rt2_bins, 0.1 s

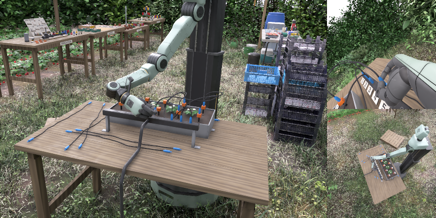R 620 153 932, -68 59 -45, 66 75 -2, 0, tips 23 42 128, 25 66 130, 8 54 76, -13 51 67. Base. Camera 1693 988 1507, -74 -55 -38, -60 80 3

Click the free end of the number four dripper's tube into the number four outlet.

0 128 128 128 128 128 128 254 128 128 128 128 128 128 128 128 128 128 128 128 128 128 128
